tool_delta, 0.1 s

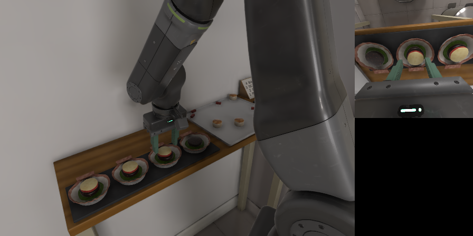R -58 383 518, -10 98 15, -84 0 -55, 54. Base. Camera 443, -3 49 87, 100 6 0

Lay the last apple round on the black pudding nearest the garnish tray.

R501465491500501500460
